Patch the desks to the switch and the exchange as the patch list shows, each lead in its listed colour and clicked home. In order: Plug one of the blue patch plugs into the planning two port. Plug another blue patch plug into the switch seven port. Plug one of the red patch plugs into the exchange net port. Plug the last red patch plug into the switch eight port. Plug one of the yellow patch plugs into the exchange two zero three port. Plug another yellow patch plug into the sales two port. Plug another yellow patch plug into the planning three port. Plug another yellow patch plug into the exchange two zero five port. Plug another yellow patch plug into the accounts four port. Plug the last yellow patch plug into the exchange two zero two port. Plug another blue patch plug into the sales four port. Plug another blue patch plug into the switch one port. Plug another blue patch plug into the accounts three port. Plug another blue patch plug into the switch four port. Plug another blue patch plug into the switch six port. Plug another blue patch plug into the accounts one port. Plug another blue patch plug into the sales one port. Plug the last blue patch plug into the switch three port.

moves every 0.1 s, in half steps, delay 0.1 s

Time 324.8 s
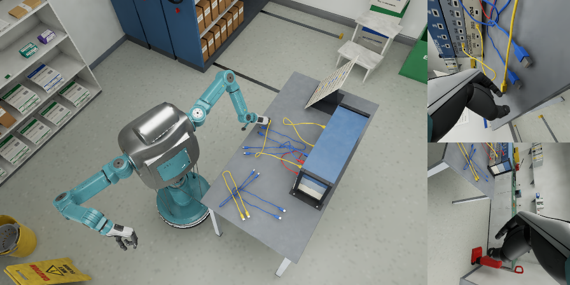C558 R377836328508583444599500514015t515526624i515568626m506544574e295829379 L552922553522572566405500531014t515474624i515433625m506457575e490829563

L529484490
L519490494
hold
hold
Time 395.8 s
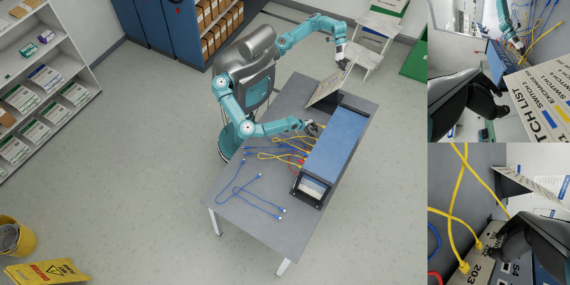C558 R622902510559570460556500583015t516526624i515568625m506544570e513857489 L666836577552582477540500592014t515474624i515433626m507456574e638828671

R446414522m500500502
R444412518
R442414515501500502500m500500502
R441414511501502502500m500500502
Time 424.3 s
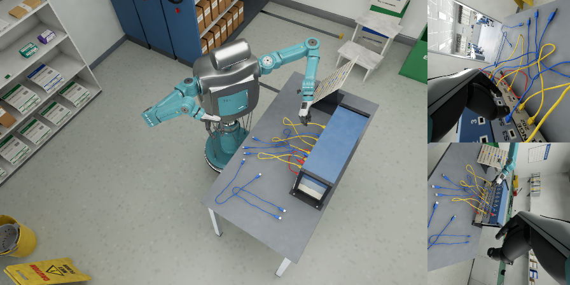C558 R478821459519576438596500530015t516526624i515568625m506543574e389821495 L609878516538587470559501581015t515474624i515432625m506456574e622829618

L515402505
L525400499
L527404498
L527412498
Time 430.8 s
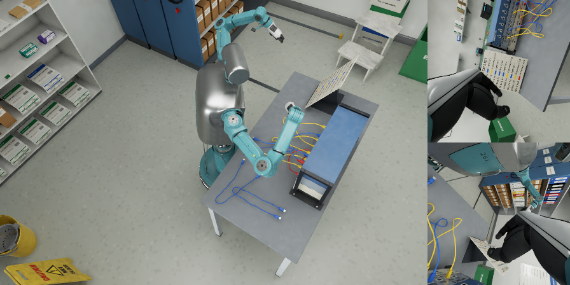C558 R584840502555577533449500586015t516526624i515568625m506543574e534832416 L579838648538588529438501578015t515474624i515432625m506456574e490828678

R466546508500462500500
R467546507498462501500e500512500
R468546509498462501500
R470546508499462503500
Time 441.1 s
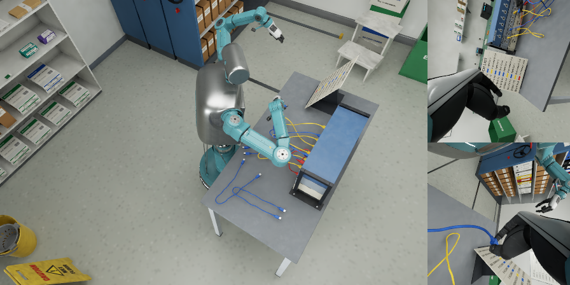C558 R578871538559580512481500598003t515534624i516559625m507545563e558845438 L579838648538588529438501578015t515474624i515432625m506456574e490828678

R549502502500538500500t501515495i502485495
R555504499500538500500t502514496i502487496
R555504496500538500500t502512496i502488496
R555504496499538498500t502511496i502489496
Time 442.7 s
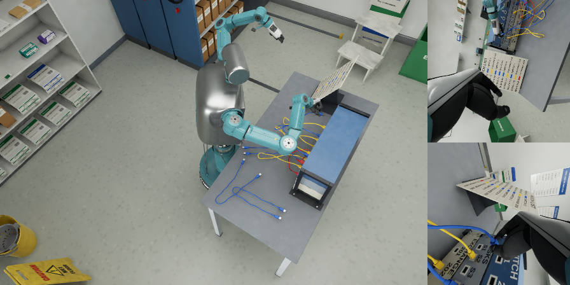C558 R631876524549580465557500582002t514535624i516558625m507545563e567848455 L579838648538588529438501578015t515474624i515432625m506456574e490828678

R527504482
R513502490t505519493i503483493
Rt504512496i502490497m500501499
Rt504511496i502491497m500501500
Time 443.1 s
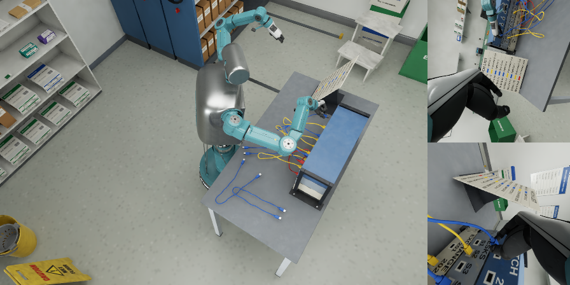C558 R635877521549580466557500582003t515535624i516559625m507545562e566848454 L579838648538588529438501578015t515474624i515432625m506456574e490828678

hold
Rt501511497
hold
hold
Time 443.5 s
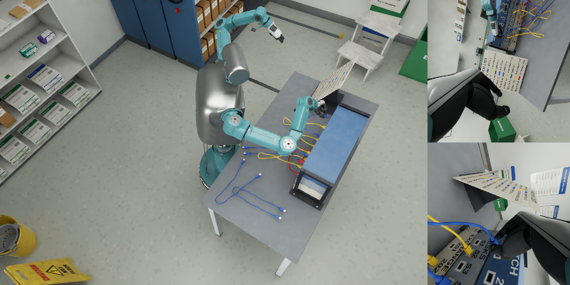C558 R635877521549580466557500582003t516534624i517559625m507546562e566848454 L579838648538588529438501578015t515474624i515432625m506456574e490828678

hold
hold
hold
hold
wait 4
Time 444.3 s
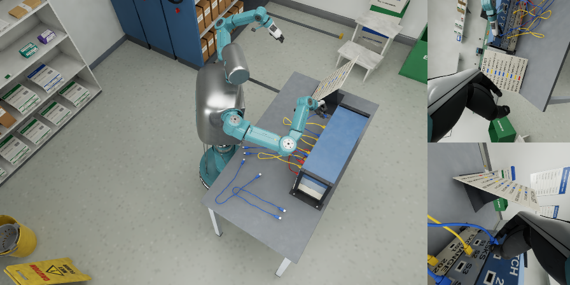C558 R635877521549580466557500582003t516535624i517560625m507546562e566848454 L579838648538588529438501578015t515474624i515432625m506456574e490828678

hold
R502500499
R504500495502502503500
R506498494505504504500
R508498493505506504500
R508500493503504505500
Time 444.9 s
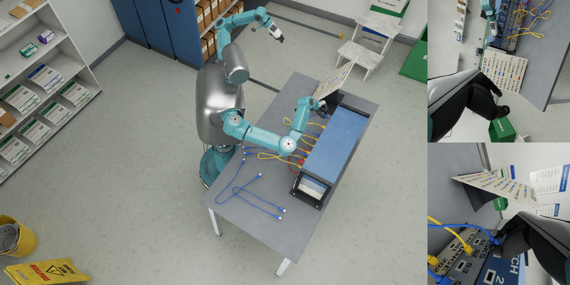C558 R636877520547582466559499581003t516535624i517560625m507546562e566848454 L579838648538588529438501578015t515474624i515432625m506456574e490828678

R509500495502502503500
R509498495
R508500493
R509500492e500492496
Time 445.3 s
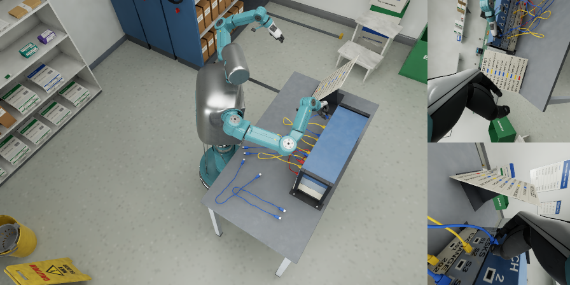C558 R637877519545583467560500580003t516534624i517559625m507546562e566847454 L579838648538588529438501578015t515474624i515432625m506456574e490828678

R509500492
R509498495
R510500494t502513496i501488496
R509500492t501516495i501485495
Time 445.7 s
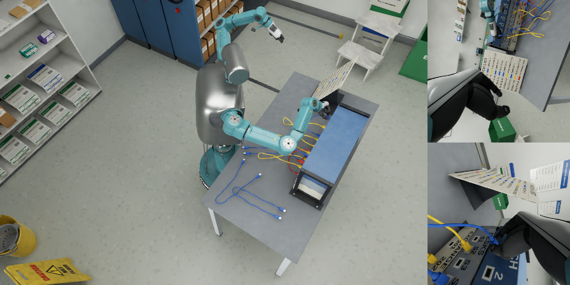C558 R639876518545583467560500580003t517534624i517559625m507546562e566846454 L579838648538588529438501578015t515474624i515432625m506456574e490828678

Rt501519493i502483493
Rt501521492i503480492
Rt501523490i504477490
Rt502526489i505475489
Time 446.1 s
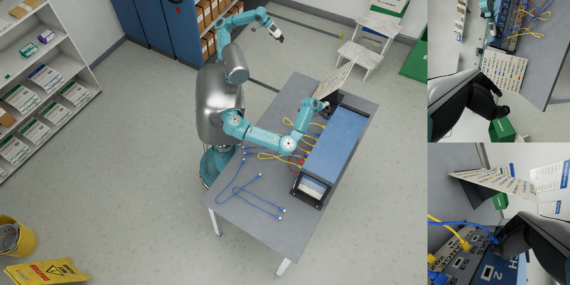C558 R639876518545583467560500580002t517535624i516559625m507546562e566846454 L579838648538588529438501578015t515474624i515432625m506456574e490828678

Rt502525489
R507502496t502527487i503472486
R513502490500498500500t502528487
R516500484
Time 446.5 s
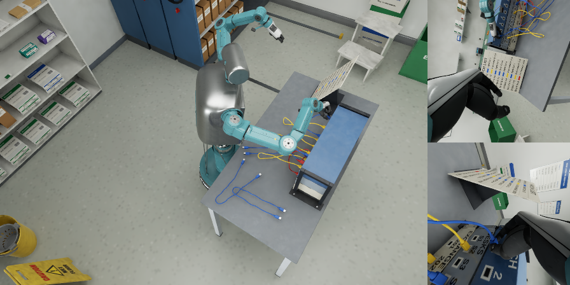C558 R640876518545583467559500581002t518536623i516559625m507546562e566846453 L579838648538588529438501578015t515474624i515432625m506456574e490828678

R520500482499500498500
R521502481499500498500
R520504479499498498500
R520504479499502498500
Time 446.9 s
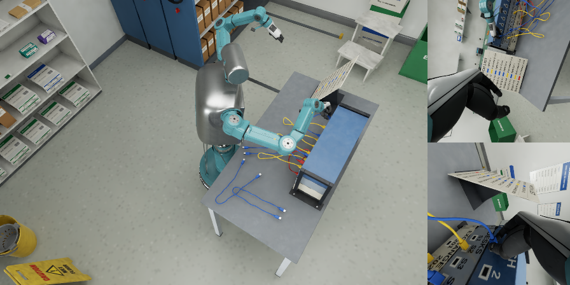C558 R640876517546583469557499582001t520536623i517559625m507546562e566846453 L578838648538588529438502578015t515474624i515432625m506456574e490828678

R521504481499508498500
R524502482
R523504480
R520506479498502497500
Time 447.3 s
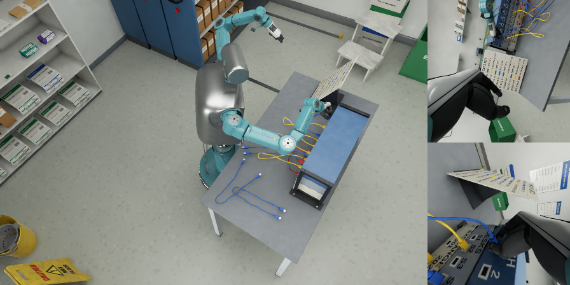C558 R641876517545583468558499581002t521536623i517559625m507546562e566846454 L578838648538588529438502578015t515474624i515432625m506456574e490828678

R520506479
R521506481499502498500
hold
hold
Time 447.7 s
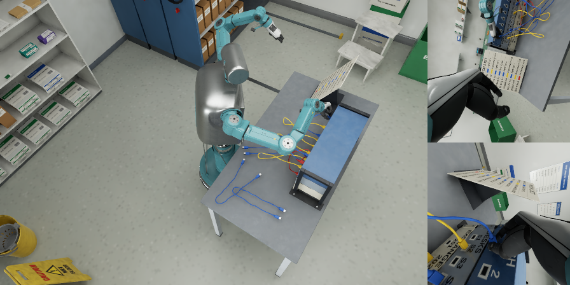C558 R641876517545583469558499582001t522536623i517559625m507546562e566846453 L578838648538588529438502578015t515474624i515432625m506456574e490828678

R511504487t498515495i501485494
R501502490t500499500i500499500
R502502492i500501500
R501502495t501498500i501501500
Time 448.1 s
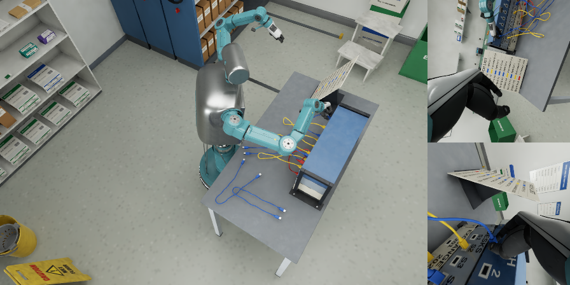C558 R641876516546583468559499581004t522535624i516561625m507546562e566846453 L579838648538588529438501578015t515474624i515432625m506456574e490828678

R490504503
R479504512
R474504515
R477504513
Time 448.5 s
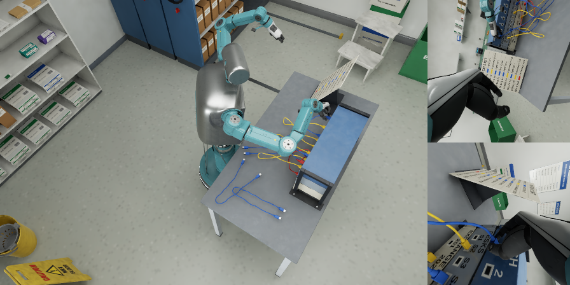C558 R638877518546583467559499581006t522534624i517563625m507546562e566847453 L579838648538588529438501578015t515474624i515432625m506456574e490828678

R486502508i500498499
R495502503
Ri500498499
hold
Rt494499501i499503501m499498512
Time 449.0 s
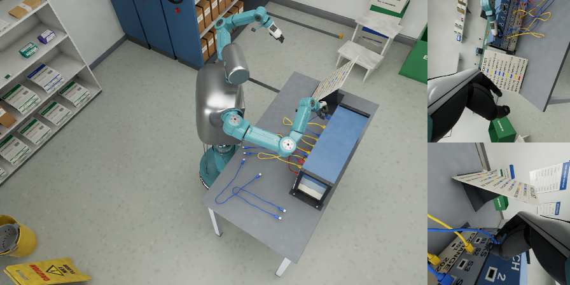C558 R636877519546583467559499581005t522534624i517561625m507546562e566847453 L579838648538588529438501578015t515474624i515432625m506456574e490828678

Rt493502501
hold
Rt498504500i499501500
Rt499505500m500500501
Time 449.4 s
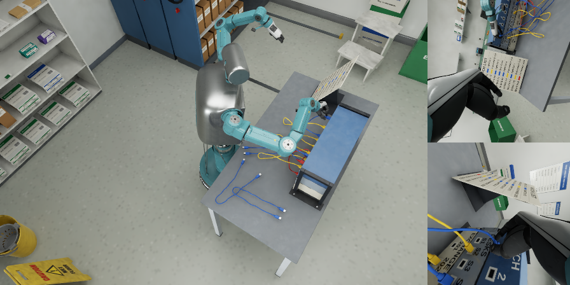C558 R636877519546583467559499581003t515536624i516564626m506544574e566847453 L579838648538588529438501578015t515474624i515432625m506456574e490828678

Rt500505500
Rt500505500
Rt500504498i500495499m500500499
Rt501510496i502488497m500500497
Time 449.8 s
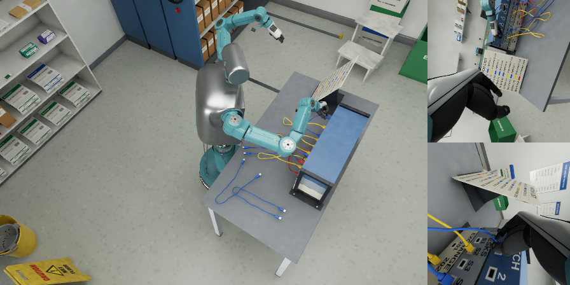C558 R636877519546583467559499581000t515539625i515564625m506543574e566847453 L579838648538588529438501578015t515474624i515432625m506456574e490828678

hold
Rt500507497i501493498m500500497
Rm500500497
Ri500494498m500500497
Rt500507498m500500497
Rm500500497
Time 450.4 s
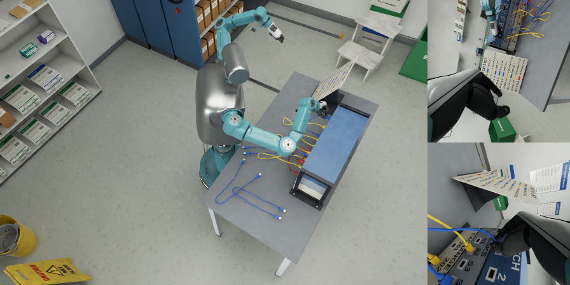C558 R636877519546583467559499581000t516541624i516560625m506544568e566847453 L579838648538588529438501578015t515474624i515432625m506456574e490828678

R504500495
R508500493t500508497i501493498m500500497
R511500491t501510496i502491497m500500497
R515500489t501512495i502489496
R515500487t500514495i502487496m500501498
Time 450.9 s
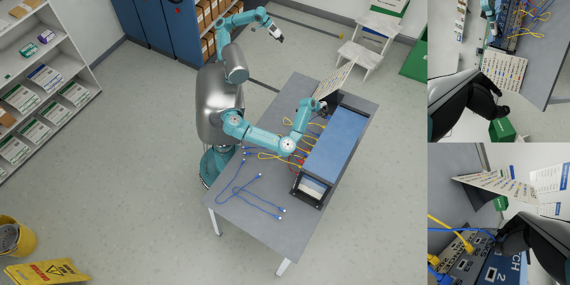C558 R637877519546583468558499581000t517542623i517560624m506544564e566847453 L579838648538588529438501578015t515474624i515432625m506456574e490828678

R515500487t499515494i502485495
R515502487t499517493i502483494m500501499
R514502485
R514502485
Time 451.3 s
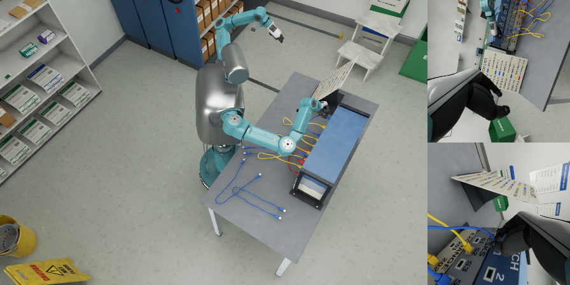C558 R637877519546583468558499582000t518542623i517559624m506545563e566847453 L579838648538588529438501578015t515474624i515432625m506456574e490828678

hold
hold
R507502489t499509497i501492497 L502496487502508499500
R503502494t500501500i500499500 L498494476504518495500
R503502494t500499500i500501500 L496492472505526493500
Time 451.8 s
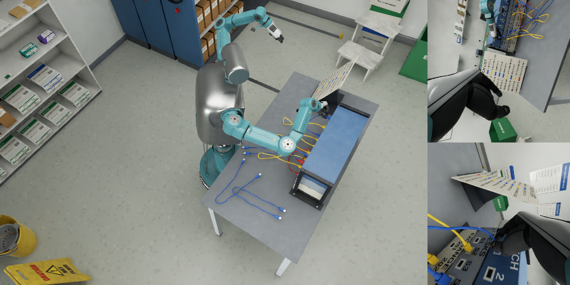C558 R637877519546583468558499581000t518541624i517560625m506545563e566847453 L579838646541587528443501582015t515474624i515432625m506456574e490828678

R503502494t500498500i500502500 L495492475505530493500
Rt500498500i500502500 L496492477504534491500
R502500496t500497500i500503500 L496494477506536490500
R486490508t499487500i499509501m500499504 L494494478506534490500
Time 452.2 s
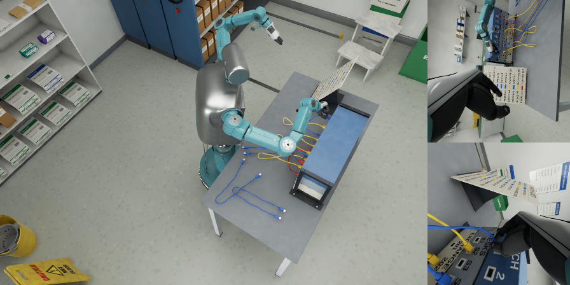C558 R637877519546583468559499581000t518539624i517561624m506545563e566847453 L578836640553583520464501593015t515474624i515432625m506456574e489828678

R468480521t497486500i498511501m500499507 L495494480504534491500
R451470535t497490500i498508500m500498508 L495494482502530492500
R442466540i499501500m500500506e509480516 L495494482502528492500
R441466541i499497500m500500504 L495494482502524492500
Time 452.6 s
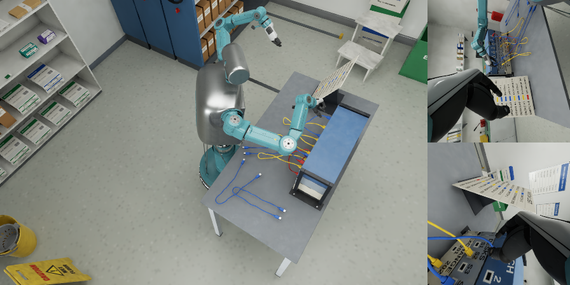C558 R628871525546583468559499581016t515526624i515571625m506543571e567845454 L577834636562578509486500599015t515474624i515432625m506456574e489828678

R441468541i500496500 L497494483501518495500
R444474539m500500502 L498498489501510497500
R449484536 L500498496
R456498532
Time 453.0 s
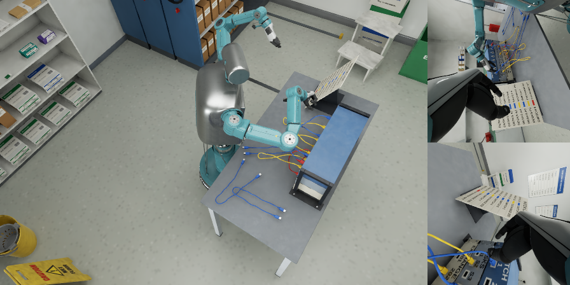C558 R616866533546583468559499581015t515526624i515568625m506543574e569843459 L577833633564576504495500600015t515474624i515432625m506456574e489828678

R464508525
R478510515
hold
hold
